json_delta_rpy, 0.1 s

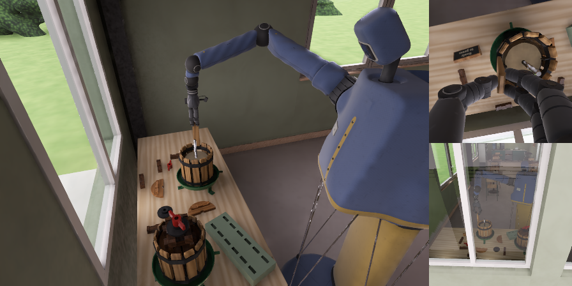R 843 -390 415, -1 4 -100, -18 98 4, 6, tips 0 -13 176, 15 15 177, -15 14 178. Base. Camera 471 882 1095, 17 -83 -54, -98 -18 -4

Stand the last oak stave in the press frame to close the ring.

{"arm": {"position": {"x": 0.0, "y": -0.2, "z": -21.9}, "grip": 0.00}}
